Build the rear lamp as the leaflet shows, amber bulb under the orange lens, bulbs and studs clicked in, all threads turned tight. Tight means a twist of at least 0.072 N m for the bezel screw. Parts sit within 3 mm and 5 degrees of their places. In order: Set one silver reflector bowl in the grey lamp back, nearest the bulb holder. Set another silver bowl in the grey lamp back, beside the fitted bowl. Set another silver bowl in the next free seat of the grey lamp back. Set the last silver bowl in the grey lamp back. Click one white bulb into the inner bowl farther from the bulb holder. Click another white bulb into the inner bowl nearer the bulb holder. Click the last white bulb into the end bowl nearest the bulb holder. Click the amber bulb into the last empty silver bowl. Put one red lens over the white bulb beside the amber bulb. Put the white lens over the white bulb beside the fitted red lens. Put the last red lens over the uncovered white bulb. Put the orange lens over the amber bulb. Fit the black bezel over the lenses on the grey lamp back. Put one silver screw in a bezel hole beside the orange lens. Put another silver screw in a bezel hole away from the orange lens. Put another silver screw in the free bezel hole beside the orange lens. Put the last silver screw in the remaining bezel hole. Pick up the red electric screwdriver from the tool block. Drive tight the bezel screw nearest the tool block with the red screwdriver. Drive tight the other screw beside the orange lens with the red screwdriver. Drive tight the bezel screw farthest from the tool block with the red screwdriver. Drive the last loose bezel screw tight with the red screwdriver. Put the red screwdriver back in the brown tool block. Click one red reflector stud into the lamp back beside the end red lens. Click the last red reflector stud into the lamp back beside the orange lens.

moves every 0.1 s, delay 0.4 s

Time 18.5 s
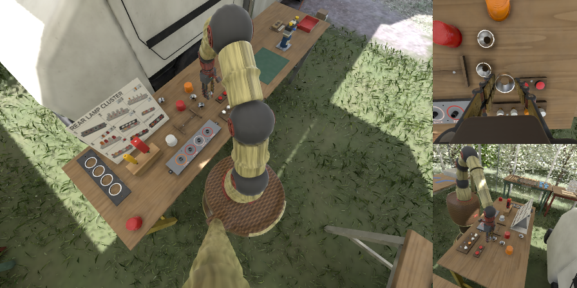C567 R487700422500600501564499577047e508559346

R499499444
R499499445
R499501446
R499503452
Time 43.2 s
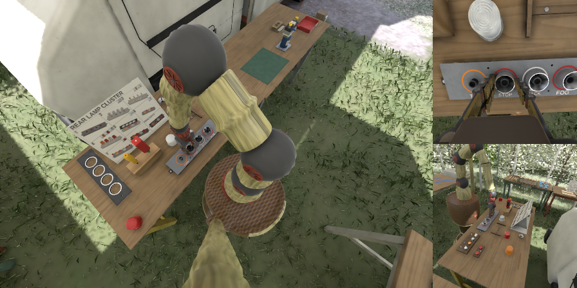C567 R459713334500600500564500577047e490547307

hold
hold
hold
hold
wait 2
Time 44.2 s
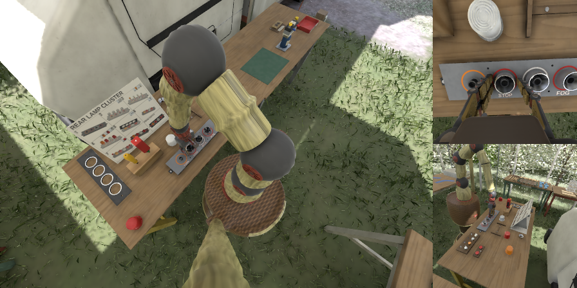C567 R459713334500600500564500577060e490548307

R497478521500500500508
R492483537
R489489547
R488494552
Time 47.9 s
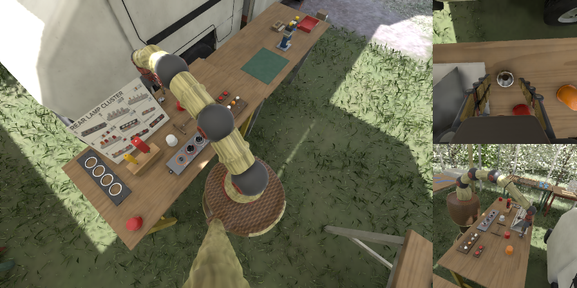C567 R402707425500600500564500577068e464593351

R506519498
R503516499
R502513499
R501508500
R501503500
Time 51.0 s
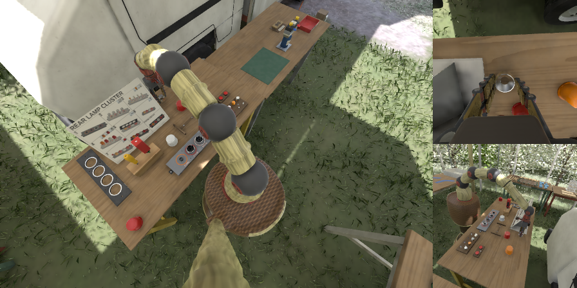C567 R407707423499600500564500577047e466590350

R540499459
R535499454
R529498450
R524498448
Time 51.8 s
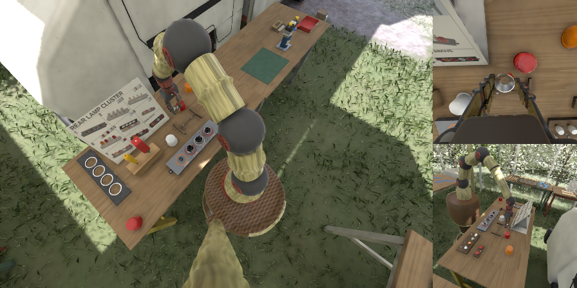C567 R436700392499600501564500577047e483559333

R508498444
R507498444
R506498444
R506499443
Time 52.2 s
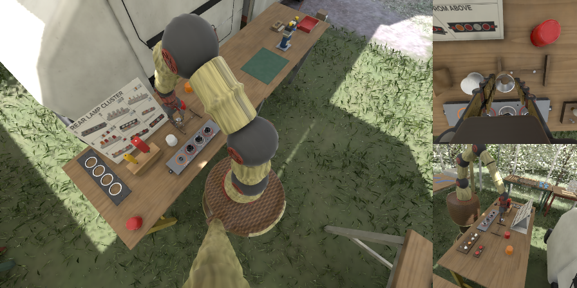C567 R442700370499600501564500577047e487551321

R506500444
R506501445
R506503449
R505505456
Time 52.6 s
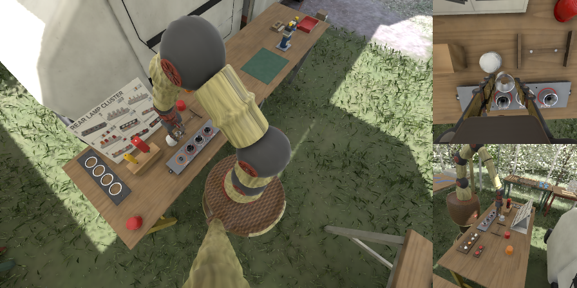C567 R444700347500600501564499577047e490545308

R503507471
R502509485
R501508495
R500505499
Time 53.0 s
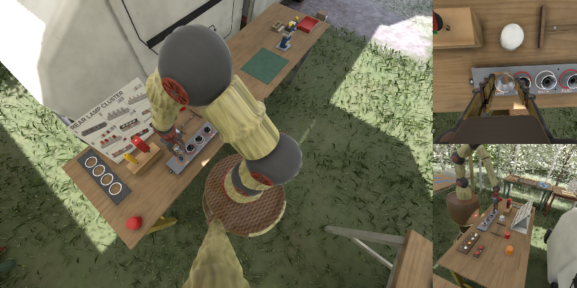C567 R446701325500600501564499577047e492542298

hold
hold
hold
hold
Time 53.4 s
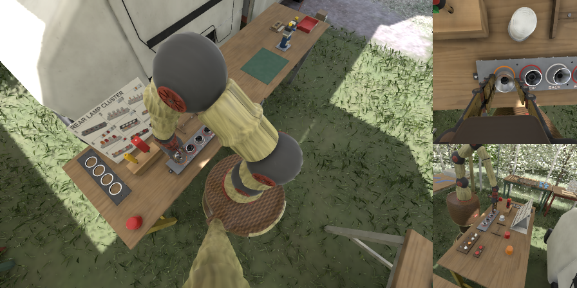C567 R446705319500600500564500577047e490543295

R501499500
hold
hold
hold
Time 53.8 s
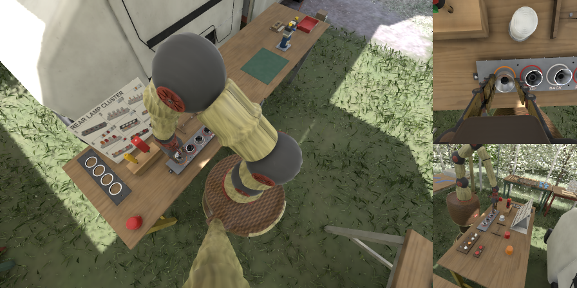C567 R446706319500600500564500577047e490544296

R502505499
R502511498
R502513498
R501511500500500500500
R502508500
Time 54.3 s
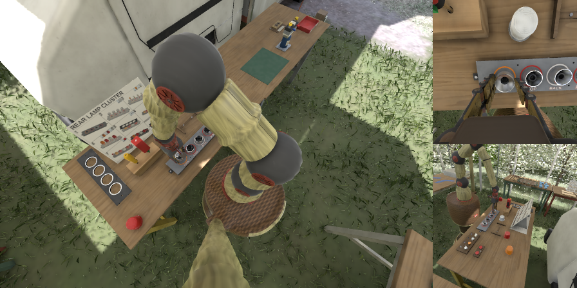C567 R446706319500600500564500577047e490544296

R502506500
hold
hold
R501500499500500500512
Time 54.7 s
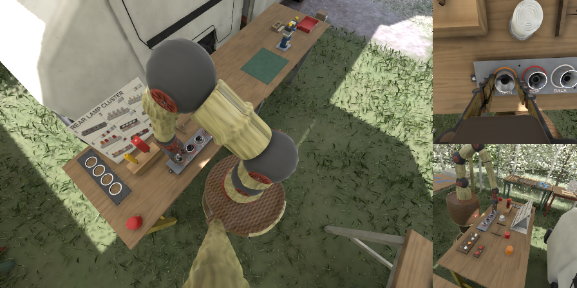C567 R446711318500600500564500577047e486547298

hold
hold
hold
hold
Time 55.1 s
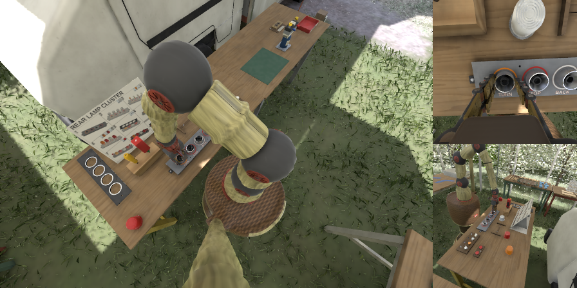C567 R446713318500600500564500577047e484548298

R502498500
hold
hold
hold
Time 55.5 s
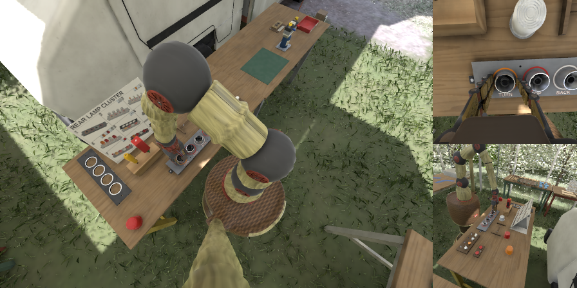C567 R446713318500600500564500577060e484548298

hold
hold
R500499500
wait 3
R502485500
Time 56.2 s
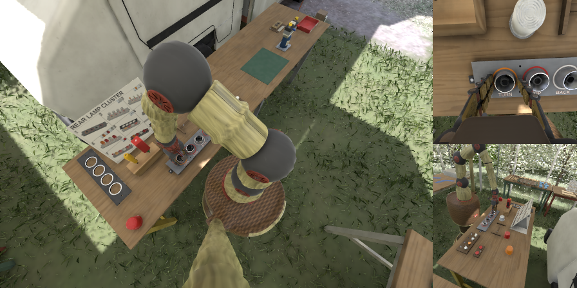C567 R447713318500600500564500577060e484548298

R503472502
R510465511
R519467521500500500476
R527474533
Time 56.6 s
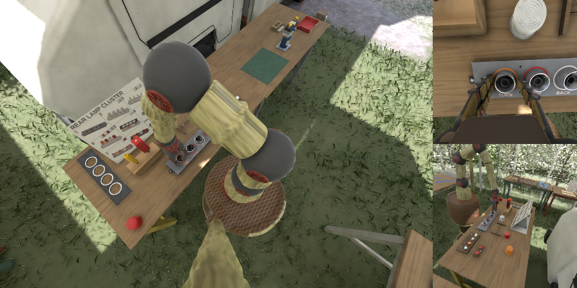C567 R446713318500600500564500577060e484548298

R533483541
R536491545
R537495545
R538498545
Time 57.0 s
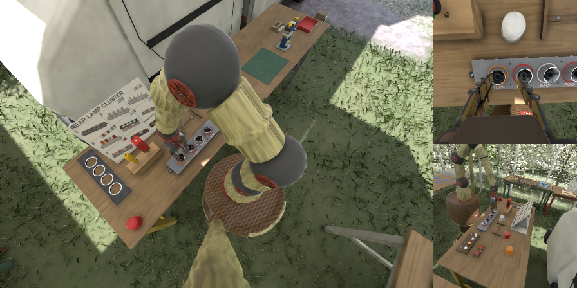C567 R451700324499600500564500577060e495541296

R538499545
R538499545
R538499545
R538499546
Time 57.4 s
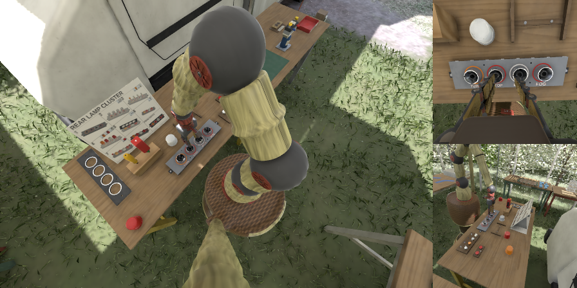C567 R465696342499600499564501577045e503539300

R538500546
R538499546501499499500
R538500546
R538500546
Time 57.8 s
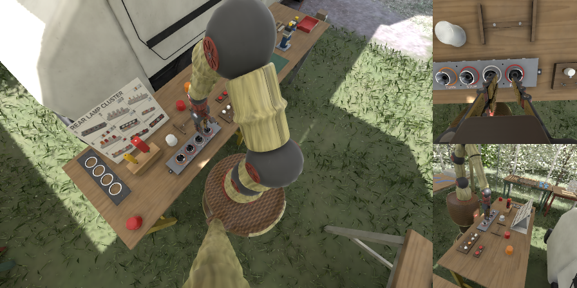C567 R480696361499600499564501577036e508540309

R537502544
R534503542
R530506536
R521508524
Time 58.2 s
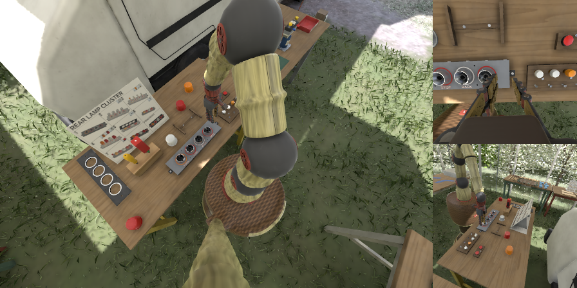C567 R495697380499600499563501577036e514543319

R511510512
R504509504
R501506500
hold
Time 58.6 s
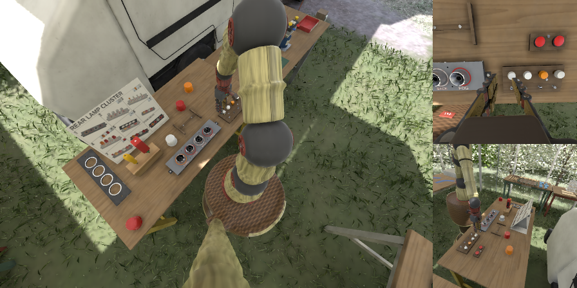C567 R508699396499600499563501577036e519548329

hold
hold
hold
hold
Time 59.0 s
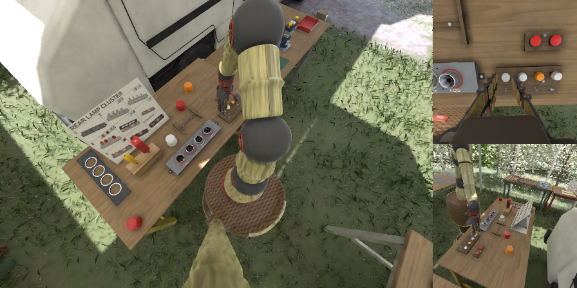C567 R510702398500600500563500577036e520550334

R498499498
hold
hold
R500498498
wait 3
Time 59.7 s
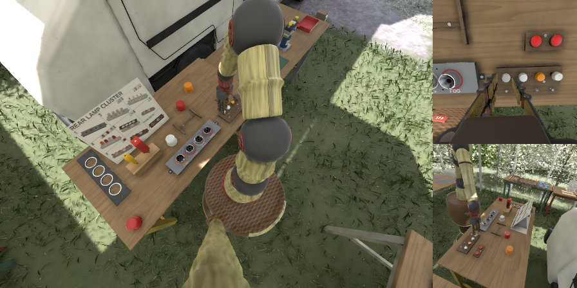C567 R510703398500600500563500577036e519551334

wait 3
R501506500
R502514501
R502517501
R501513502
R501510499
R500507498
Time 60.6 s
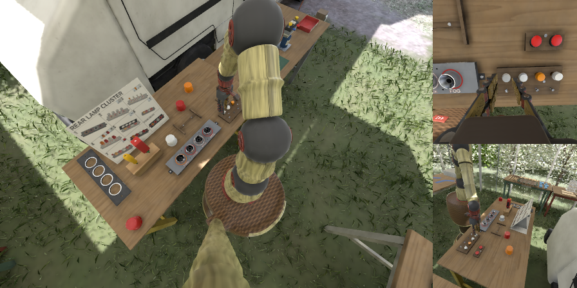C567 R510703398500600500563500577036e519551334

R500503498
hold
hold
R500499499500500500464
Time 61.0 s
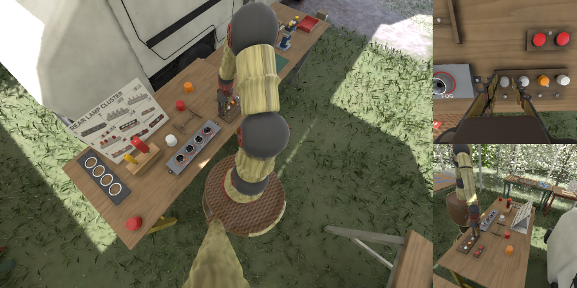C567 R511710398500600500563500577036e519555338

hold
hold
hold
hold
R500498498
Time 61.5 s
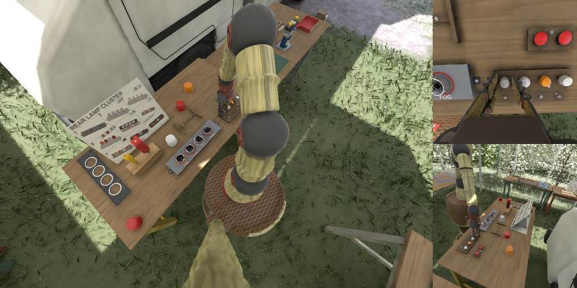C567 R511711399500600500563500577036e519556339

hold
hold
hold
hold
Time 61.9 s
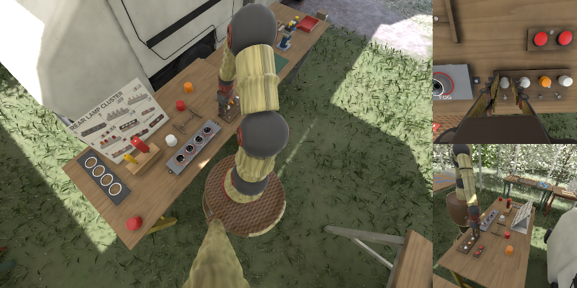C567 R511712399500600500563500577025e519556339

hold
hold
R500491499
R499482498
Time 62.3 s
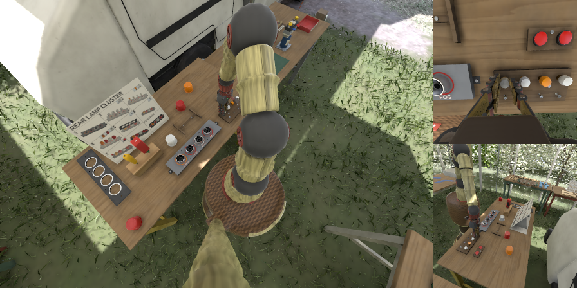C567 R511712398500600500563500577023e519556339

R495472493
R490467486
R481468475
R473474465
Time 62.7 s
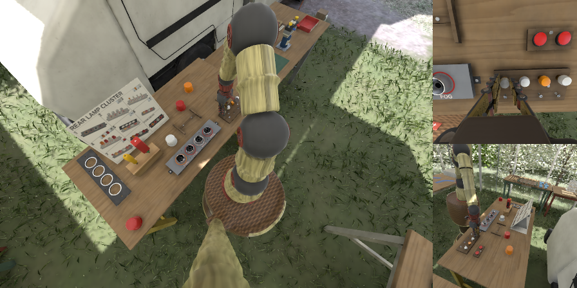C567 R511710398500600500563500577023e519555338

R467483458
R465490456
R465496455
R465498455
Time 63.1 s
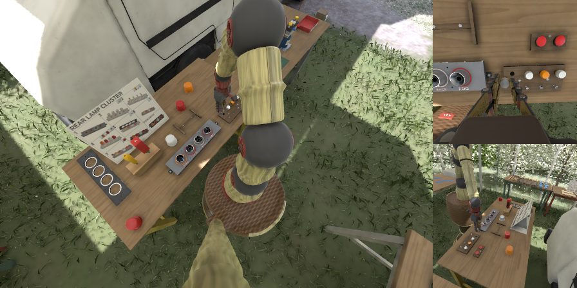C567 R505698391500600501563499577023e518547328

R465499455
R465499455499501501500
R465499455
R465499455
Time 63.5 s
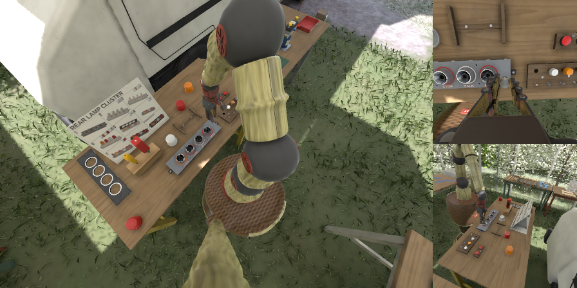C567 R491694374501600501563499577023e513541316

R466500455
R466502457
R469504460
R473506466
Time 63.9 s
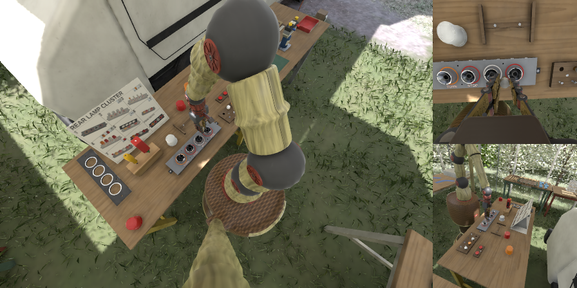C567 R476694355501600501564499577023e509539306

R483508477
R492510488
R498509496
R500506499
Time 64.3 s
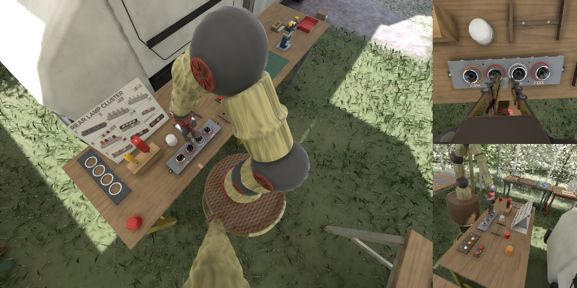C567 R462695338501600501564499577023e504538299

hold
hold
hold
hold
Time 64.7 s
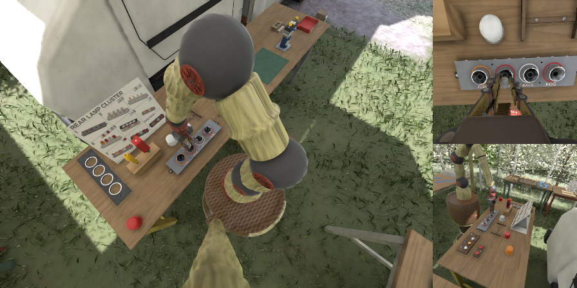C567 R459700334500600500564500577023e500540299

hold
R502499501
hold
R502499501
hold
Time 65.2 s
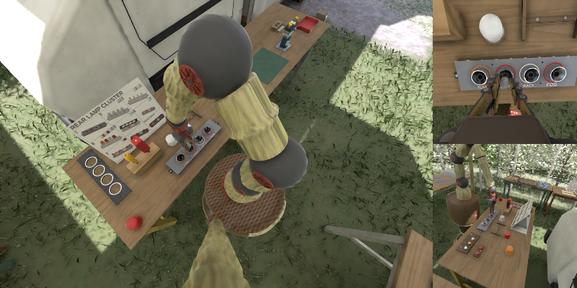C567 R458700334500600500564500577023e499540300

hold
hold
hold
hold
hold
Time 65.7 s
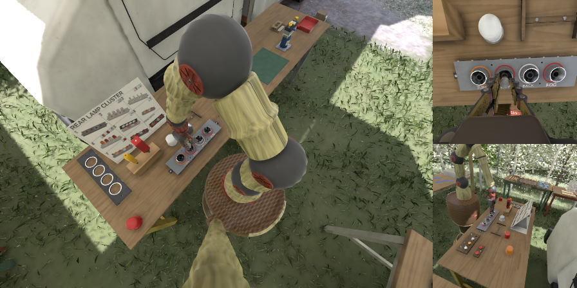C567 R459700334500600500564500577023e499541300

hold
R501505500
R501512500
R501514500
R501511499
R502508499
R502506499
R502503500
hold
